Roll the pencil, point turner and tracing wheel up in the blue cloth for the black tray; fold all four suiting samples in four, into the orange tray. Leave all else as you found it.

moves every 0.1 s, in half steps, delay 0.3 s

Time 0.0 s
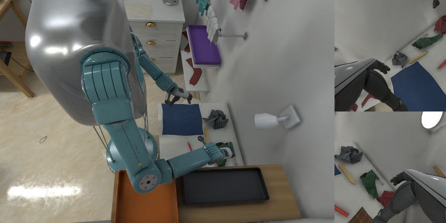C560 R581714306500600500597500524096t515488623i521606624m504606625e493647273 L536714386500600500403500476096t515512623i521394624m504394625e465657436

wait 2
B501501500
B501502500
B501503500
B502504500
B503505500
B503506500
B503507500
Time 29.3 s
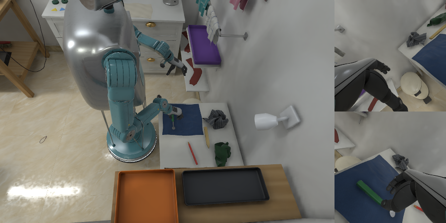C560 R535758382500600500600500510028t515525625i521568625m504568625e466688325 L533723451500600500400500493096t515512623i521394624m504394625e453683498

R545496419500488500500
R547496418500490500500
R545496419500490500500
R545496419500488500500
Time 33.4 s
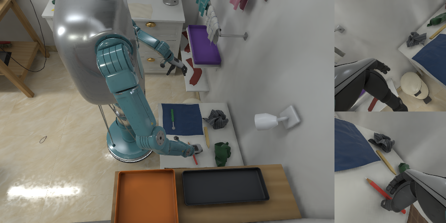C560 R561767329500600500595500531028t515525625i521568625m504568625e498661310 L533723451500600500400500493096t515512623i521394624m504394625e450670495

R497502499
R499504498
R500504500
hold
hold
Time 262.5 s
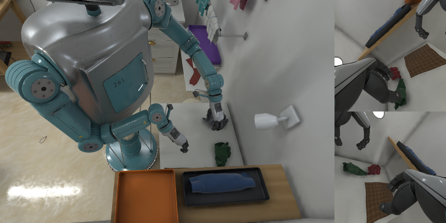C560 R529702318512599498575490434044t515517624i521576625m504576625e437674311 L573700346503600494463507593044t515482624i521424625m504423625e540654440

R500544500e500544500 L500544500e503544501
R500542500e500544500 L500542500e503544501
R500544500e500544500 L500544500e503544501
R500542500e501544497 L500542500e503544501
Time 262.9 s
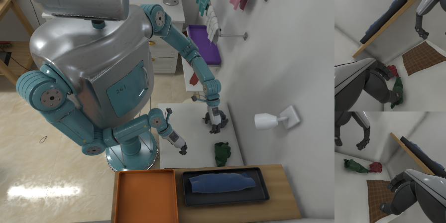C560 R529711317512599498575490434044t515517624i521576625m504576625e437683310 L573709346502600494463506593044t515482624i521424625m504423625e541663440

R500544500e501544497 L500542500e503544501
R500540500e502544499 L500540500e503542501
R500540500e502544499 L500542500e503542501
R500542500e502544499 L500542500e503542501
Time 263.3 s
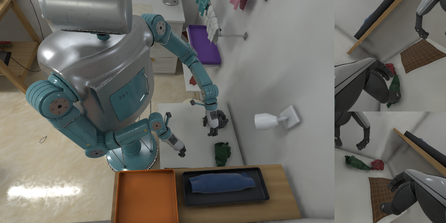C560 R529720318512599498575490434044t515517624i521576625m504576625e437693310 L573718346502600494463506593044t515482624i521424625m504423625e541672440

R500544500e501544497 L500544500e503544501
R500542500e501544497 L500542500e503542501
R500540500e502544499 L500540500e503542501
R500542500e502544499 L500540500e504542500
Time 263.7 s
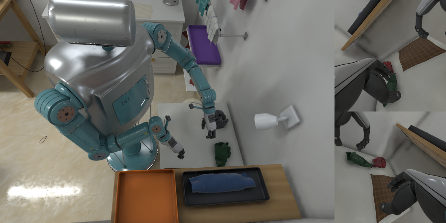C560 R529729317512599498575490434044t515517624i521576625m504576625e438702310 L573727346502600494463506593044t515482624i521424625m504423625e542681440

R500542500e502544499 L500540500e505542502
R500542500e501544497 L500542500e505542502
R500538500e504544498 L500540500e505542502
R500532500e505544498 L500532500e505542502
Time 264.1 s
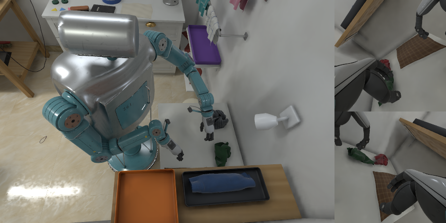C560 R529738318512599498575490434044t515517624i521576625m504576625e438711309 L573736346502600494463506593044t515482624i521424625m504423625e543690440

R502524499e505538498 L502522499e507534501
R502514499e504524498 L500514500e505520502
R500506500e500510500 L500506500499500498500
hold
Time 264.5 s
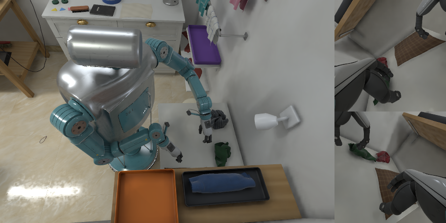C560 R529746317512599498575490434044t515517624i521576625m504576625e439720309 L573743346502600494463506593044t515482624i521424625m504423625e544699441

L500502500
hold
hold
R496506486501506502500 L503506472501506502500
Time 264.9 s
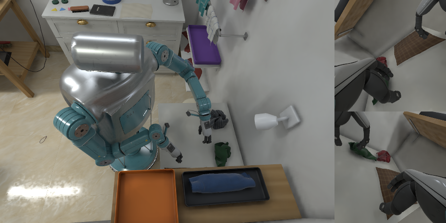C560 R529747317512599498575490434044t515517624i521576625m504576625e439721309 L573744346503600494463507593044t515482624i521424625m504423625e544700441

R493510475500514504500 L508510444503512501500
R492514466501518506500 L509514431503514501500
R491512469501518506500 L509514431503514501500
R491512469501518506500 L508512433502514499500
R491512469501518508500 L508512433502514499500
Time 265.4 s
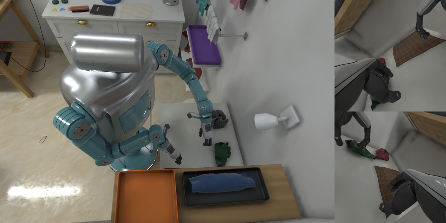C560 R529748314510599498571491430044t515517624i521576625m504576625e439721309 L574746338502600495468506595044t515482624i521424625m504423625e547702431

R493512468501518506500 L508512433503514501500
R493512470501518506500 L509512435503512501500
R492516473500516504500 L507516442502510499500
R492518477501514502500 L502524451500508500500
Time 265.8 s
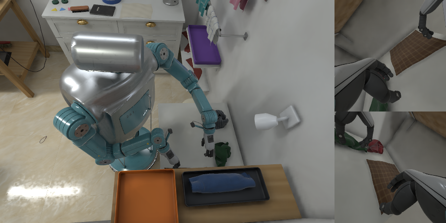C560 R526751307505600498561496421044t515517624i521576625m504576625e440721310 L576748324501600496478504598044t515482624i521424625m504423625e550702416

R494520481501512502500 L500526456500508500500
R495520483501512502500 L501526458502508499500
R495520483503512501500 L503524457502506499500
R494520481503512501500 L502524455503506501500
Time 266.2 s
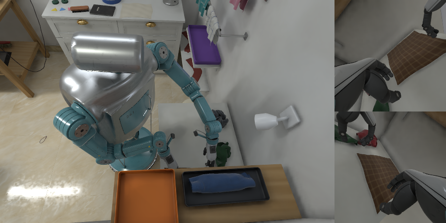C560 R525754302502600498552497414044t515517624i521576625m504576625e440721310 L577752313500600498485502599044t515482624i521424625m504423625e550702403

R494520481503512501500 L500526456503506501500
R495518483501510502500 L502524460502506499500
R498512490501506502500 L502516475
L500506491500502500500
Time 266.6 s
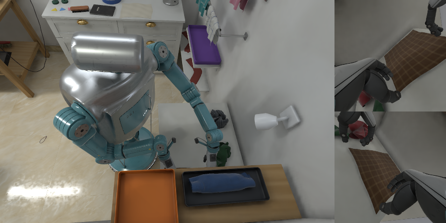C560 R524758298501600499544499410044t515517624i521576625m504576625e440721311 L577758303500600500491500600044t515482624i521424625m504423625e549699391

R500500500
hold
R500502500 L500502500
R501512502 L502510499
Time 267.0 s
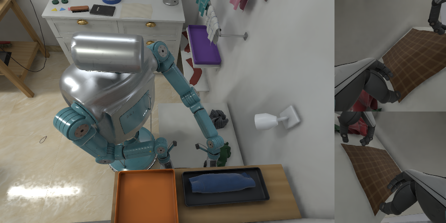C560 R523760296500600500540500409044t515517624i521576625m504576625e440721311 L577760299500600500493500600044t515482624i521424625m504423625e548698386

R502520505e498500496 L501520497
R503526507 L503526497
R502526505 L503526497
R502520504 L501520497
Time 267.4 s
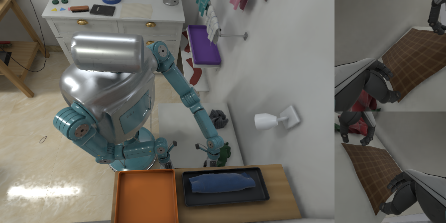C560 R523762297500600500540500409044t515517624i521576625m504576625e440721311 L577762299499600500493500600044t515482624i521424625m504423625e548698385

R501514502 L502514499
R500512500 L500512500
R500512500 L500510500
L500508500
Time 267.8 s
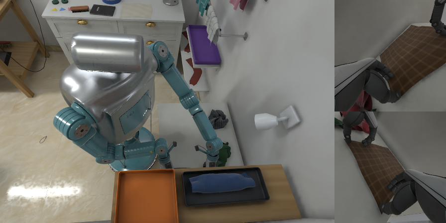C560 R524767297500600500540500409044t515517624i521576625m504576625e441721311 L578767298500600500493500600044t515482624i521424625m504423625e546698382

hold
hold
R501506497t500503500i500498500m500498500 L500506500t500497500i500502500m500502500
Rt500505500i500495500m500496500 L499506498t500495500i500504500m500504500
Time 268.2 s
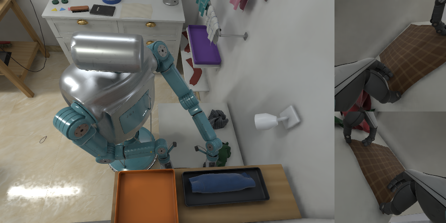C560 R524768297500600500540500409044t515517624i521576625m504576625e441721311 L578768298500600500493500600044t515483624i521424625m504424625e546698381

R502504495m500496500 L500506496
R502506495i500496500m500496500 L500506496t500495500i500504500m500504500
R502506495t501501500i500499500m500501500 Lt500498500i500501500m500500501
Rt501505499i500497499m500499500 Lt500493499i500503500m500501500
Rt501510499i500495499m500498500 Lt501490498i500505499m500502499
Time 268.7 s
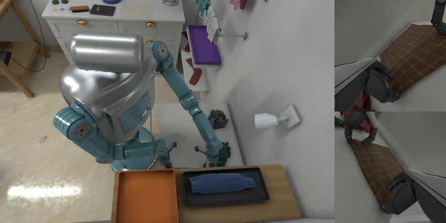C560 R524768297500600500540500409037t514519624i521572625m504572625e441721311 L578768297500600500493500600037t515480624i521428625m504428625e546697380

hold
Rt501508499i500496500m500498500 Lt501494499i500505499m500503500
Rt501506499i500497500m500497500 Lt500497500
R499504498t501505499i500497500m500497500 L500504500t500498500
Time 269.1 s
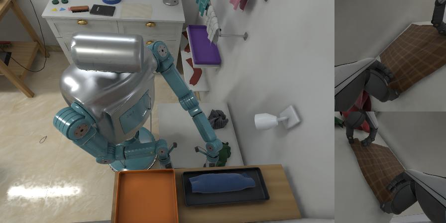C560 R524768297500600500541500409031t515524624i521568624m504571625e441721311 L578768297500600500493500600028t516473623i521431625m504430624e545697380

R500504496i500497500m500497500 L499504498t500498500i500502500m500502500
R502504495t500503500i500497500m500497500 L500504496t500497500i500502500m500502500
R500504496t500503500m500497500 Li500502500m500502500
Rt500503500i500498500 Li500502500m500502500
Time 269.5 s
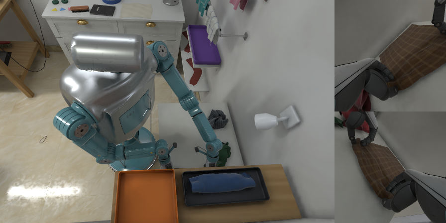C560 R524768296500600500541500409021t516531623i521564624m504568624e441721310 L578768297500600500493500600020t516469623i521435624m504432624e545697379

R499504498t500503500i500498500m500498500 L500504500t500497499i500502500
Rt500503500i500497500m500497500 Li500502500m500502500
Rt500503500 Li500502500
Rm500497500
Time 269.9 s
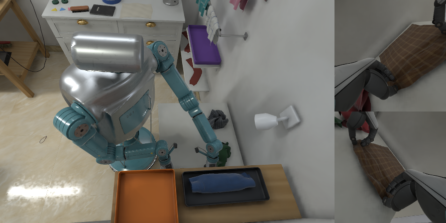C560 R525768296500600500541500409015t516534623i521561624m504565624e441721310 L578768296500600500493500600016t516467623i521437624m504435624e545696378

Rt499500500 Lt500499500m500501500
Rt500501500i500498500m500498500 Li500501500
Rt500503499i500497499m500498500 Lt500499500
R499504498m500498500 L500504500t499499500i500502500m500501500
Rt500503499i500497499m500498500 Lt499498500
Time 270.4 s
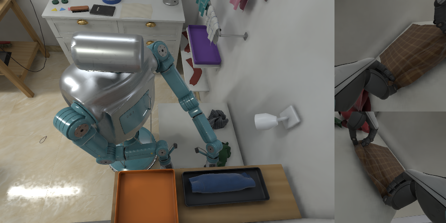C560 R525768295500600500541500409009t516536623i521558624m504561624e441721310 L578768296500600500493500600011t516464622i521439624m504437624e545696378

R499502498 L500504500
R499502498 L500504500m500501501
Rm500499500 Lt500499500i500501500
R501502497t500502500 L500502500t500499500i500501500m500501500
L500504500t500498500i500502500m500501500
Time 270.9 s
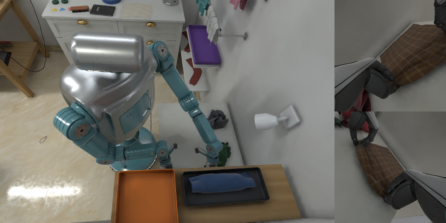C560 R525768295500600500541500409004t516539622i521556623m504559624e441721310 L578768295500600500493500600008t516463622i521441624m504438624e545696377

R501502497i500499500m500499500 L499504498
Lm500501500
R499502498t500502500i500498500m500499500 L500502500t500498500i500501500m500501500
R499502498 Li500501500
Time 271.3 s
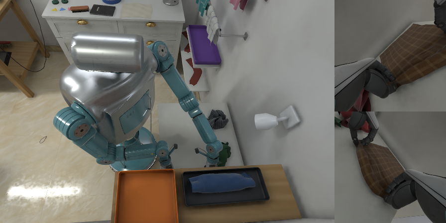C560 R525768295500600500541500409002t516540622i521555623m504558624e442721310 L578768295500600500493500600005t516461622i521442624m504440624e545696377

Lm500501501
Rt500503499m500499500 Lt500498500i500502500m500502501
Rt500505499i500496499m500498500 Lt501496499i500503499m500503500
Rt501510497i499493498m500496499 Lt501491497i499507498m500504499
R499500498t501510496 Lt501490497i499507498m500504499
Rt501511496i499492497m500496499 L501502502
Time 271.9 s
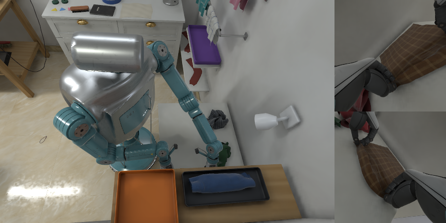C560 R525768294500600500541500409000t516540623i521555624m504556624e442721310 L578768295500600500493500600001t516459622i521444624m504442624e545695376

R500500500i500491497 L501500502t501490496i500508497m500504499
Lt502489496i500509497
Rt501512496
Rm500496499
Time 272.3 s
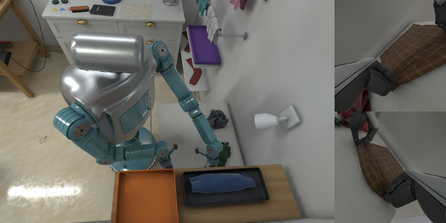C560 R525768294500600500540500409000t516541623i521554624m504554624e442721310 L578768295500600500493500600000t515458622i521444624m504444624e545695377

Lm501504499
R500500500t501513495i499491496 Li499509497
R501496502i499490496 L501496502
R500490504 L500490504t501488495
R500486504 L500488504i499510496
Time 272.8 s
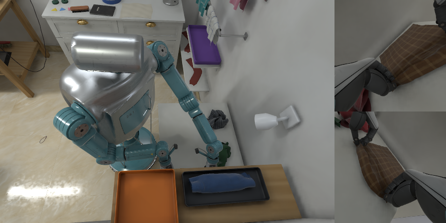C560 R525768294500600500540500409000t516541623i522554625m504552624e442721310 L578768295500600500493500600000t516459623i521445625m505446624e545696377

R500486504 L500486504
R500488504 L500486504
R501488506 L500488504
R501486506 L500488504
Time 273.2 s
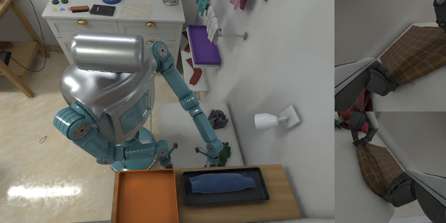C560 R525765295500600500540500409000t516541623i522554625m504552624e442721310 L578765296500600500493500600000t515459623i520445625m505446624e546696380

R500488504 L500488504
R499494503 L499492503
R500498500
hold
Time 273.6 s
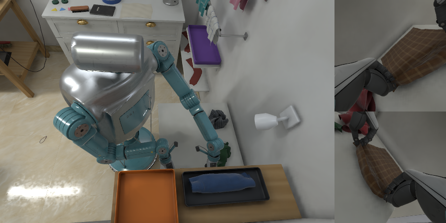C560 R525762296500600500541500409000t516541623i522554625m504552624e442721311 L578762297500600500493500600000t515459623i520445625m505446624e547697382

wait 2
R500490509499496498500 L501490517497496499500
R501478517497492497500 L500478535497492499500
R501472522497490497500 L499474546497490499500
R500472520497490499500 L498472545496490500500
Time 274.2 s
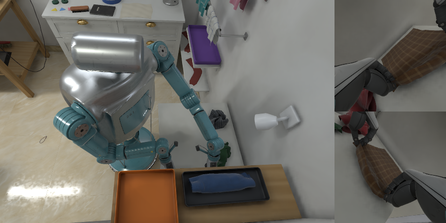C560 R525762296500600500541500409000t516541623i522554625m504552624e442721311 L578762297500600500493500600000t515459623i520445625m505446624e548698385

R499474518497492499500e498500496 L497474543496492500500
R500474520496492500500m500497499e500500496 L499474542496492500500
R501474522495490498500 L499474542497490499500
R500474520497490499500 L499474542498490501500
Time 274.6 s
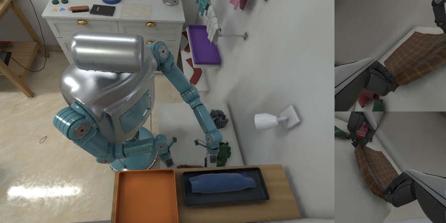C560 R525756301502600498547497412000t516541623i522554625m504552624e441721311 L578757306501600497486503599000t515459623i520445625m505446624e549702399

R500474520497490499500 L499474542496490502500
R500472520497490497500 L500474544496490500500
R501466517497488497500 L495468544495488498500
R502462514496486495500 L493460543495486498500
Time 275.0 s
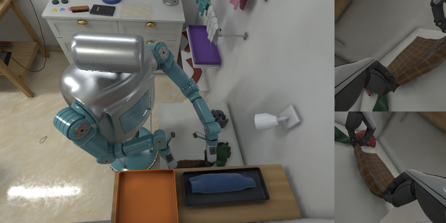C560 R525751305503600495553494415000t516541623i522554625m504551624e441721311 L577751315501600495479505598000t515459623i520445625m505446624e549703410

R503460512494484496500 L492458541493484499500
R503458512494482496500 L492458541492484497500
R505458511494482496500 L492460541494482496500e493494549
R503458512495484493500 L492460541495482498500e492492547
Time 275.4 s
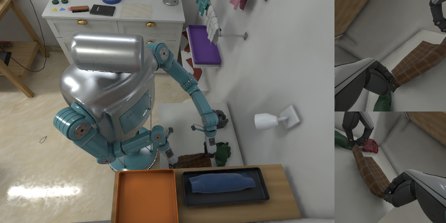C560 R526742308507599492562489422000t516541623i522554625m504551624e441721310 L576742325503599490469510594000t515459623i520445625m505446624e548704422

R503458512495484493500t501513495 L492458541495484498500
R503458512495482493500e510498483 L492458541492484497500
R505458511494482496500e512496482 L492460541492482497500
R504462509494484496500e511496486 L493462538495484498500
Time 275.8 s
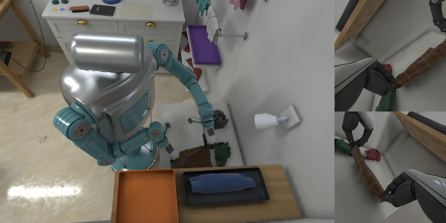C560 R526734310511599489569484430000t516541623i522554624m504551624e441721308 L575735333507599486458515590000t515459623i520445625m505446624e546702432

R503476507 L495474524497490499500
R499492503 L498492510
R500498500
hold
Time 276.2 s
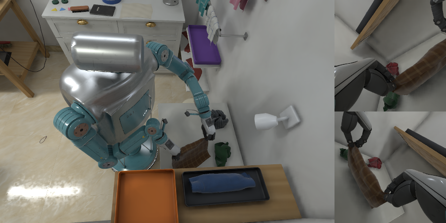C560 R527726313516598487577479439000t516541623i522554624m504551624e444720305 L573726341511598483449521583000t515458623i520445625m505446624e543702439

hold
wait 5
R500490500e499490498 L500490500e497494499
R500474500e497474499 L500472500e493480499
R500456500499498498500e498458501 L500456500e492464497
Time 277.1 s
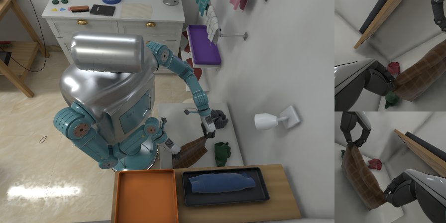C560 R527726313516598487577479439000t516541623i522554624m504551624e444720306 L573726341511598483448520583000t515458623i520445625m505446624e543701439

R500448500e499452503 L498448501499500498500e492458497
R500448500500500500500e501452502 L500448500e494458496
R500454500e501454502 L499454498500500500500e494458496
R500460500e496454502 L500460500e494460496
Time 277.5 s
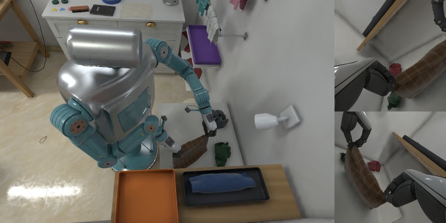C560 R527717313517598487577478440000t516541623i522554624m504551624e444713306 L573717341511598482448521583000t515458623i520445625m505446624e542695439

R500470500e492456501 L500470500e488462499
R500484500e491470500 L500486500e488476499
hold
hold
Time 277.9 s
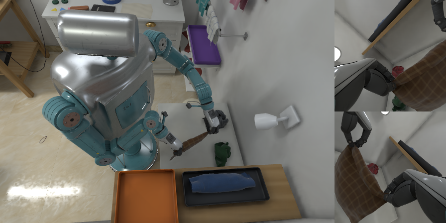C560 R527708313517598487577479440000t516541623i522554624m504551624e443703306 L573709341511598482448521583000t515458623i520445625m505446624e540687438

R502500499
hold
hold
B499501504
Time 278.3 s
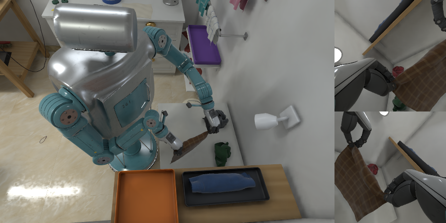C560 R527708313517598487577479440000t516541623i522554624m504551624e442702306 L573709341511598482448521583000t515458623i520445625m505446624e539686438

B495503516
B490505531
B486508546
B482510558
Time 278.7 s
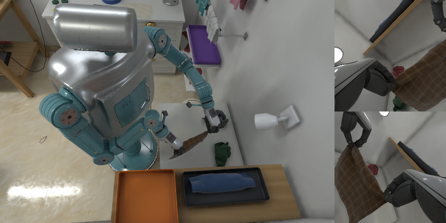C560 R528708315517598487578479441000t516541623i522554624m504551624e443702307 L574708344511598483447521582000t515458623i520445625m505446624e538686441

B479511566
B478512570
B478512570
B479512567
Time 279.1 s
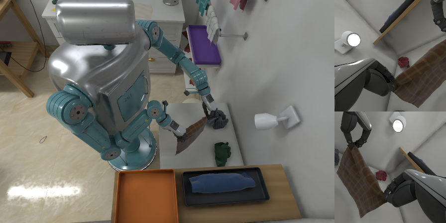C560 R533708336519598490587479455000t516541623i522553624m504551624e451702314 L573708373514598485434521572000t515458623i520445625m505446624e522686462

R499500498 B481510561
B484508551
B488506537
L501500497501500502500 B493504522
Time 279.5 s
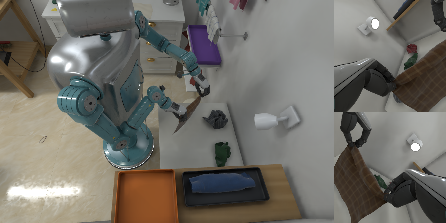C560 R534708364520598494594479473000t516541623i522553624m504552624e458702325 L565708407517598488421521557000t515458622i520445625m505446624e497686484

hold
hold
hold
hold
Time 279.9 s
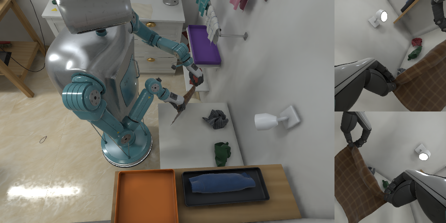C560 R532708374521598496596479481000t516541623i522553624m504552624e460702329 L560708420517598489416521551000t514458622i520445625m505446624e487685491

hold
hold
hold
hold
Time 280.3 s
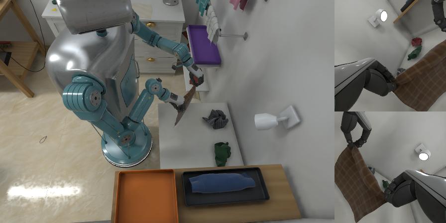C560 R532708373521598496596479480000t516541623i522553624m504552624e460702329 L561708419517598489417520551000t514458622i520445625m505446624e488686491

hold
hold
hold
hold
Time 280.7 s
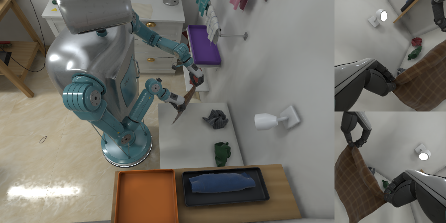C560 R532708373521598496596479480000t516541623i522553624m504552624e460702329 L561708419517598489417520551000t514458622i520445625m505446624e488686491

hold
hold
hold
hold
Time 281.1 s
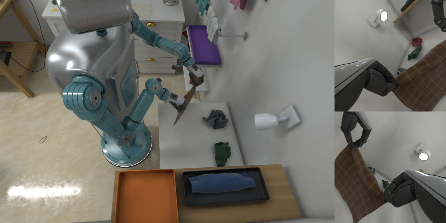C560 R532708373521598496596479480000t516541623i522553624m504552624e460702329 L561708419517598489417520551000t514458622i520445625m505446624e488686491

hold
hold
hold
hold
